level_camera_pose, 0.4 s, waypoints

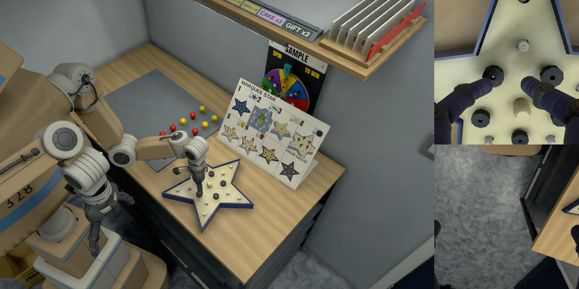R -244 755 364, 0 100 0, 41 0 91, 126, tips 0 -74 146, 0 74 147. L -59 1092 686, 0 100 0, -20 0 98, 27, tips 0 22 146, 0 -22 146. Base. Camera 1158, 1 77 64, 100 -1 0
R439689341500600500541500591126t500500500i500500500 L485773421500600500480500598027t500500500i500500500 B500500500

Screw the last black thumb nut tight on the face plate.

L485772424501600500409500542028
